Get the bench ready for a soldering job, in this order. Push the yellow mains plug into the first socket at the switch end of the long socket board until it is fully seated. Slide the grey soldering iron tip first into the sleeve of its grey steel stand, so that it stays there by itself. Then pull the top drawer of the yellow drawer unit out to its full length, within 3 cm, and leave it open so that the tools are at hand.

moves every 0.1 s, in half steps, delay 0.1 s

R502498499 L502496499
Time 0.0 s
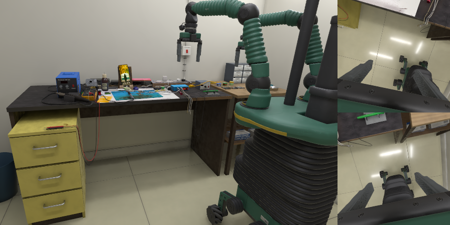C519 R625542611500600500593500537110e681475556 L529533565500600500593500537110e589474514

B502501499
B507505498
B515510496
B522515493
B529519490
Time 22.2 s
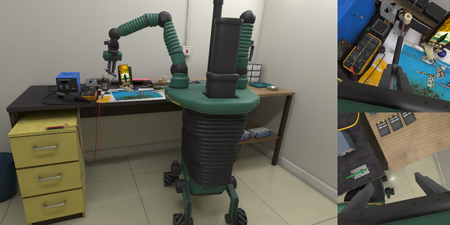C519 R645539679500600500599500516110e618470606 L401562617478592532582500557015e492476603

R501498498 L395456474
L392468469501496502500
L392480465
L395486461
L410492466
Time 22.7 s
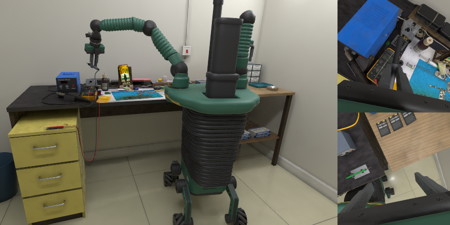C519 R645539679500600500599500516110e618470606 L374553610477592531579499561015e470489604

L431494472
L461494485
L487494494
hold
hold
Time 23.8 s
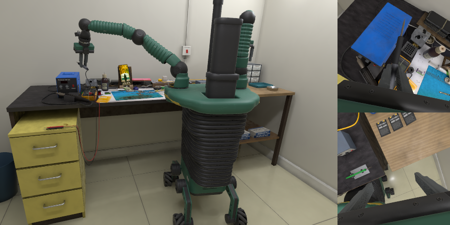C519 R645539679500600500599500516110e618470606 L362553605475592532579500561015e455503596

L508496500 B499504500
L508496500 B499504500
L510498501 B499504500
L516494502 B499505500
L518494503e512490516 B499507500
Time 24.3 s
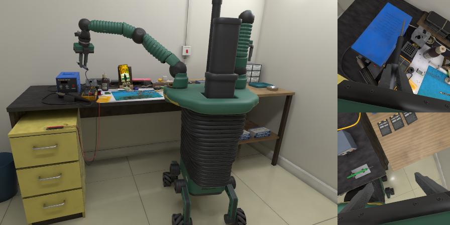C519 R643538678500600500599500516110e616470605 L362553605475591532579500561015e455501597

L518494503 B499508500
L515500504 B498508500
L517498505 B498509500
L524494505 B498510500
L525494507 B498510500
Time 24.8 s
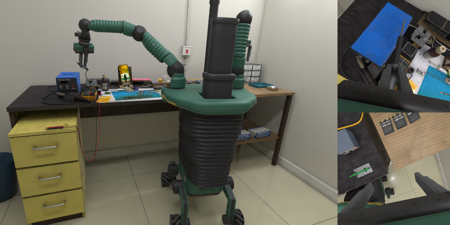C519 R639538676500600500599500516110e612470603 L362553605475591532579500562015e455497599

L525496507 B498511500
L527496508 B498512500
L527496508 B498512500
L527496508 B498513500
L529496508 B497514500
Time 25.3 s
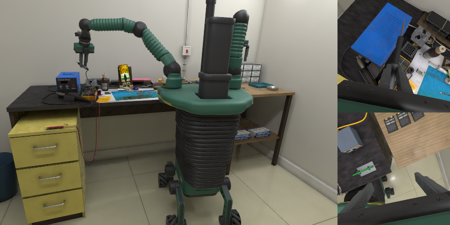C519 R633539674500600500599500516110e607470601 L362553605475591532579500562015e456491600

L531496507 B497514500
L531496507 B497514500
L533494509 B497515500
L533496509 B497516500
L534496512 B497516500
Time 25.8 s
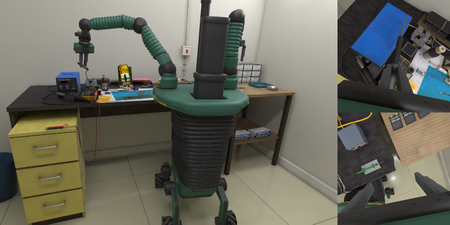C519 R626539672500600500599500516110e599470598 L362553605475591532579500562015e456486598

L534496512 B497516500
L535496510 B497516500
L535496510 B497516500
L537496510 B497517500
L537496510 B497517500
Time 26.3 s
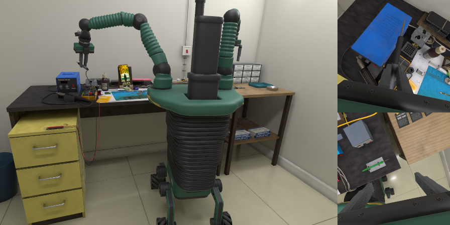C519 R618539669500600500599500516110e591470595 L362553605475591532579500562015e456481595

L537498510 B497517500
L535498510 B497517500
L537496510 B497517500
L537496510 B496517500
L537496510 B496517500
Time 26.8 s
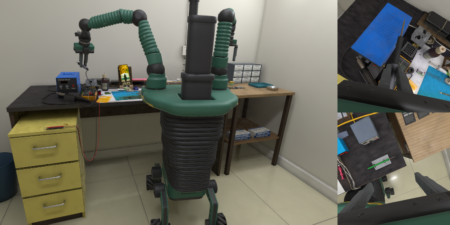C519 R609539666500600500599500516110e582470592 L362553605475591532579500562015e456477590

L535496510 B497517500
L535496510 B497517500
L534496512 B497517500
L535496510 B497516500
L533496509 B497515500
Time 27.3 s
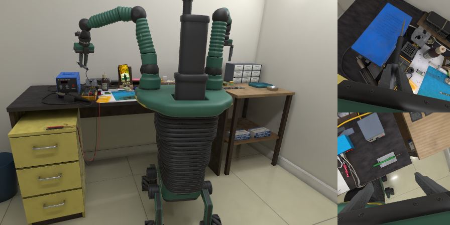C519 R600539662500600500599500516110e573470589 L362553605475591532579500562015e455473582

L533496509 B497515499
L533496509 B497515499
L531496509 B497515500
L529498508 B498514500
L529498508 B498513500
